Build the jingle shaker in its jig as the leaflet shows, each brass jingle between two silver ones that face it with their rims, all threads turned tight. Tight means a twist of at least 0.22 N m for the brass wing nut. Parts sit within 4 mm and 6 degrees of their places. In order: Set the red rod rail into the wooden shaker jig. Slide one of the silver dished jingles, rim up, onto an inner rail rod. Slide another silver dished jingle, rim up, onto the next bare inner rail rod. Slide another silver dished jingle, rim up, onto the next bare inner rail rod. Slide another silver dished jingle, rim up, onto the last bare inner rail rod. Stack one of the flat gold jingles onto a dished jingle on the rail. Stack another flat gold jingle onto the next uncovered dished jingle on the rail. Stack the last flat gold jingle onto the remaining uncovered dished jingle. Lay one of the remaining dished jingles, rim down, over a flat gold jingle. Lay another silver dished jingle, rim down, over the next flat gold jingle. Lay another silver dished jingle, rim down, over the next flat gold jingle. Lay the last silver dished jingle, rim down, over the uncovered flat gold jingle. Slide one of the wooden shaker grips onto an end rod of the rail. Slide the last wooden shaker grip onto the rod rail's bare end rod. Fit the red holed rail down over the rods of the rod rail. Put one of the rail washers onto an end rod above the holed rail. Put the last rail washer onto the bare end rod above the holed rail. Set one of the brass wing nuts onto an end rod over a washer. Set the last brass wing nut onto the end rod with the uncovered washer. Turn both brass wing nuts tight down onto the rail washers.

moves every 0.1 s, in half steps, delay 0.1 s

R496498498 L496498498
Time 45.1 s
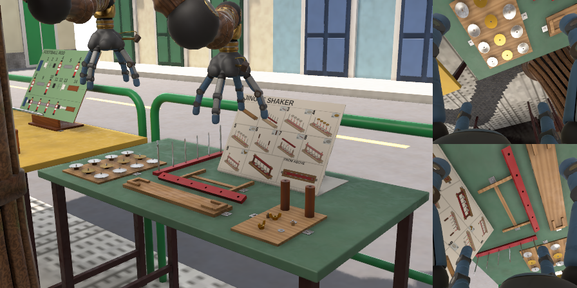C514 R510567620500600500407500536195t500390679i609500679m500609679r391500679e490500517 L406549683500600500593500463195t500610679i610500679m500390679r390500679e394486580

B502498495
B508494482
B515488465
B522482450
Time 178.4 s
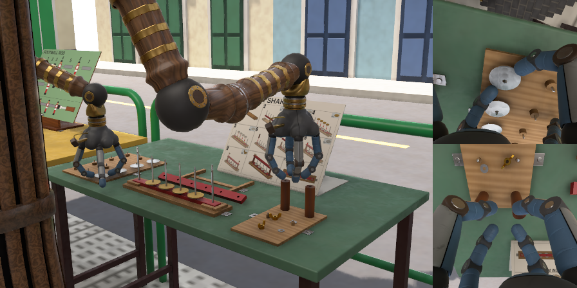C514 R553602573500600500494500600039t500470679i529500679m500529679r471500679e485540494 L399628658500600500403500474043t500533663i646500657m500470664r355500658e309508673

L498480499t500496497i492500507m500507497r508500506
L502464497i492500506r506500504
L506450494i492500506m500506498r503500502
L517436487502504501500i494500505
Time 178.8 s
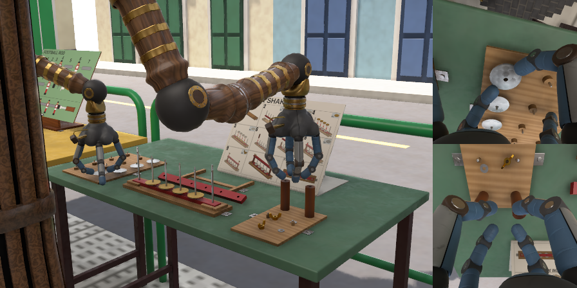C514 R552602573500600500494500600039t500470679i529500679m500529679r471500679e485540494 L400624658500600500403500474040t500532663i638500664m500472662r368500669e308507674

L533422475502508501500i493500505r497500498
L549416466500512500500i496500502r497500498
L558420459500514500500i500499500
L566432453499516502500
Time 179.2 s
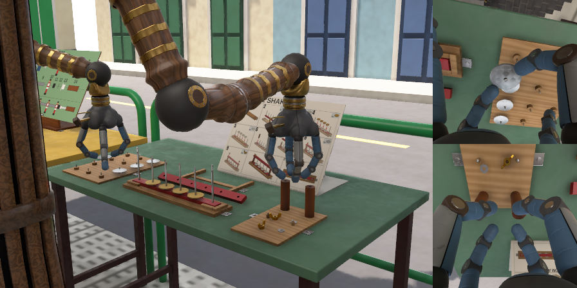C514 R552602573500600500494500600039t500470679i529500679m500529679r471500679e485540494 L406608653501600500402501479040t500532663i628500672m500472663r370500671e311503679

L575448449499516502500
L583464444500518500500
L585480440500520500500
L586490438500520500500
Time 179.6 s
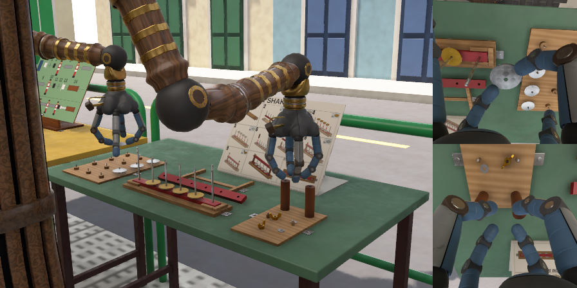C514 R553602573500600500495500600039t500470679i529500679m500529679r471500679e485540494 L423596643500600500400500491040t500532663i631499670m500472663r370500670e328507683

L586496438501520498500
L580502444501518498500
L567504451499516497500
L548510465499512497500
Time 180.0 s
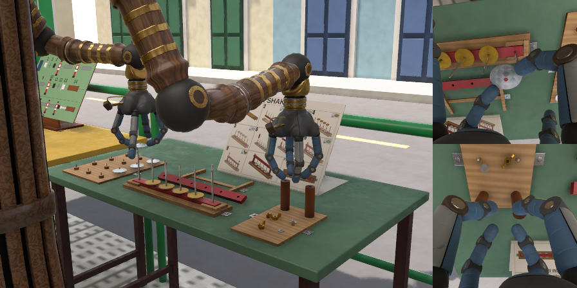C514 R553602573500600500494500600039t500470679i529500679m500529679r471500679e485540494 L442596630499600500400499506040t500532663i631499670m500472663r370500670e352514681

L522520482t500497499i501501499m500506496
L505520496
hold
hold
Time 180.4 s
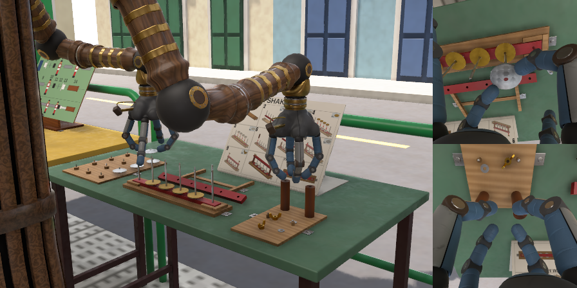C514 R553602573500600500494500600039t500470679i529500679m500529679r471500679e485540494 L449599625500600500401500512040t500533664i629500671m500473662r370500670e359516678

hold
L497500501
hold
hold
L496500500
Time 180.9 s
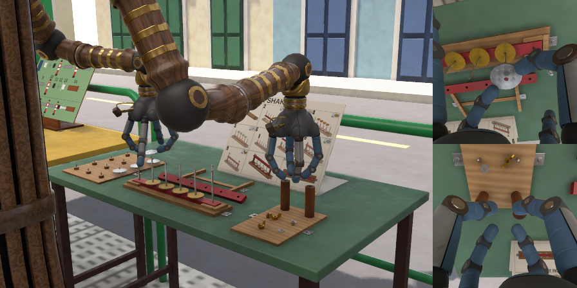C514 R553602573500600500495500600039t500470679i529500679m500529679r471500679e485540494 L449599626500600500401500512040t500533664i627500672m500473662r370500670e359516678

L495500501
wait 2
L498498499
L498500499
L501508498
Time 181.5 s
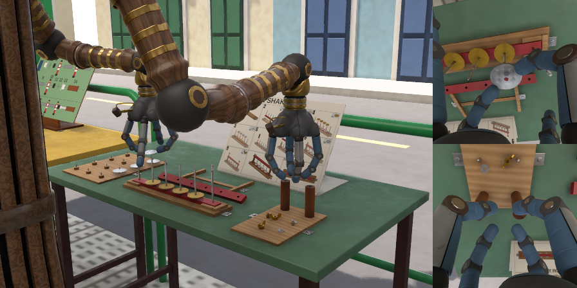C514 R553602573500600500494500600039t500470679i529500679m500529679r471500679e485540494 L448600626500600500401500512040t500533664i627500672m500473662r370500670e359516678

L504516498
L503522499e510502499
L500526500
L497540501
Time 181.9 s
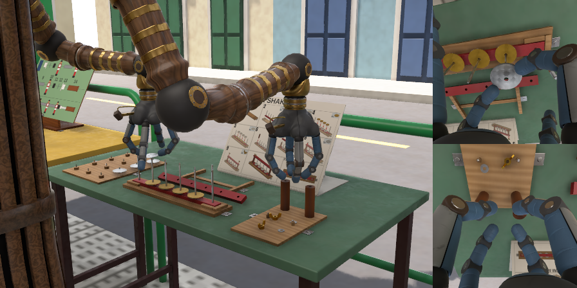C514 R553602573500600500494500600039t500470679i529500679m500529679r471500679e485541494 L449603626500600500401500512040t500533664i627500672m500473662r370500670e360517677

L496554500
L496566500
L498570499
L498556499
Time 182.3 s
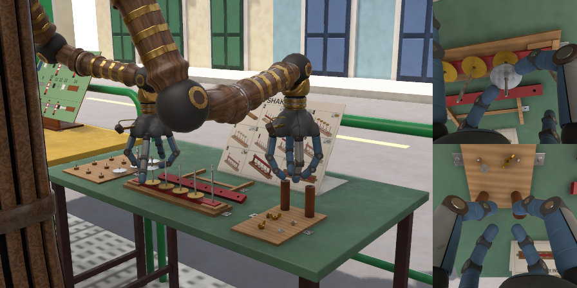C514 R553602573500600500494500600039t500470679i529500679m500529679r471500679e485541494 L449614626500600500401500512040t500533664i627500672m500473662r370500670e360520674

L497534501
L497516501
hold
hold
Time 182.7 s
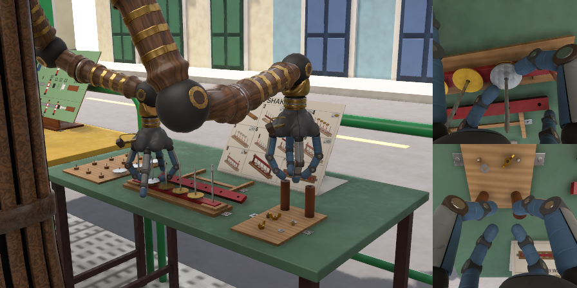C514 R553602573500600500494500600039t500470679i529500679m500529679r471500679e485541494 L449623626500600500401500512040t500533664i627500672m500473662r370500670e360522672

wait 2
Lt500497499i503500498m500504498r499500499
L498500499t500499499i501500499m500501499r499500500
Lt500501500i501500500m500499500r499500500
Lt500502500m500498500
Lt500503500i502500499m500498500
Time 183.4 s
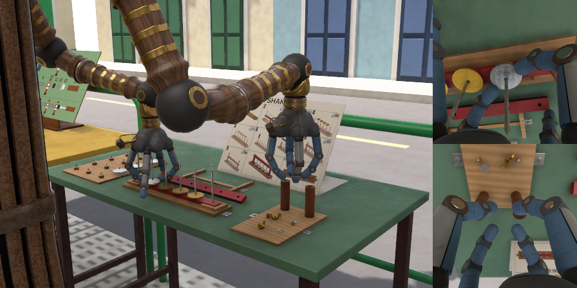C514 R553602573500600500494500600039t500470679i529500679m500529679r471500679e485541494 L449624626500600500401500512041t500533664i626500673m500473662r370500671e360522671

Lt500503501i501500500m500497500
Lt500505506i508500494m500492506r492500494
Lt500503504i510500493m500492506r489500492
Lt500501502i507500495r492500494
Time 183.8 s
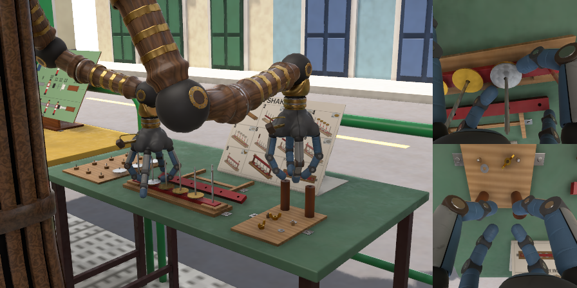C514 R553602573500600500494500600039t500470679i529500679m500529679r471500679e485541494 L449624626500600500401500512049t500537666i629500671m500469663r370500670e360522671

Lt500500501i513500490r495500496
Lt500499500i509500492r495500496
Li509500493
L497496498i506500495r495500496
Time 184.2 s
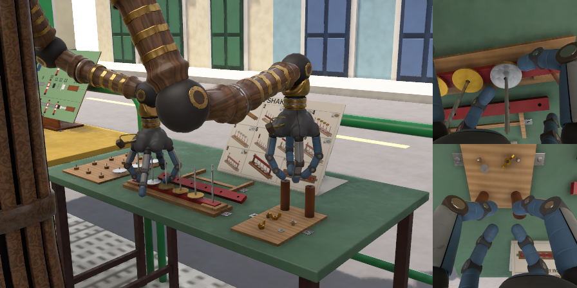C514 R553602573500600500494500600039t500470679i529500679m500529679r471500679e485541494 L449624626500600500401500512055t500538669i640500663m500463668r363500665e360522672

L497476498r495500495
L497450501r495500495
L497424501
L497406501r497500497e502472529
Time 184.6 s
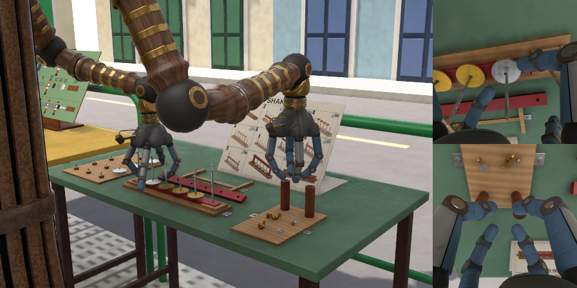C514 R553602573500600500494500600039t500470679i529500679m500529679r471500679e485541494 L449618626500600500401500511055t500538668i646500658m500463668r359500662e360521673

L496400502
L492406507r497500497
L481430521r493500494
L471460534499502502500
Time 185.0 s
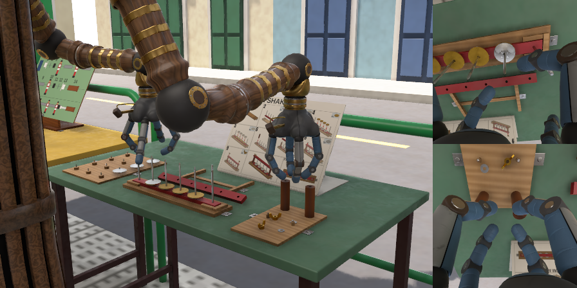C514 R553602573500600500494500600039t500470679i529500679m500529679r471500679e485541494 L448598627501600500401501512055t500538668i646500658m500463668r361500664e359515679

L468484537r492500493
L469498535r497500497
L461514549
L448528563500502500500
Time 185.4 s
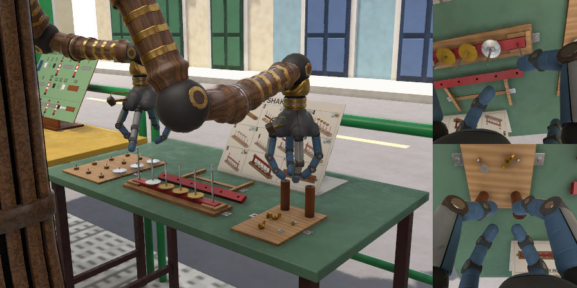C514 R553602573500600500494500600039t500470679i529500679m500529679r471500679e485541494 L442593634500600500401500512055t500538668i646500658m500463668r354500657e351511683

L441540570
L440548572e440472512
L442552573502502501500
L443552571
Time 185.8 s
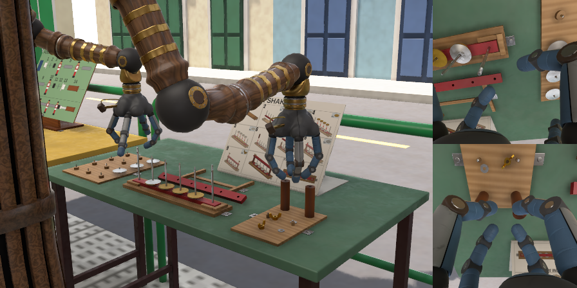C514 R553602573500600500495500600039t500470679i529500679m500529679r471500679e485541494 L431601649500600500401500513055t500538668i646500658m500463668r354500657e337505686

L443552571
L444552569500500500500
L448556563500502500500
L456558553
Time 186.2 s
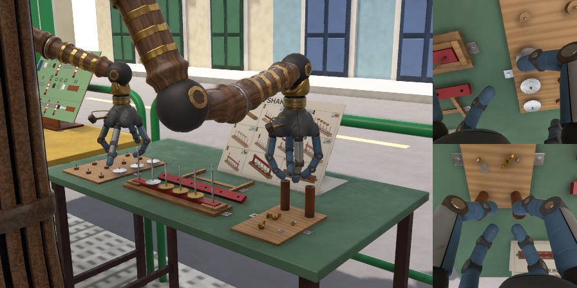C514 R553602573500600500494500600039t500470679i529500679m500529679r471500679e485540494 L419613665500600500401500515055t500538668i646500658m500463668r354500657e325501686

L472552533
L489542512
L497532498
L499526497
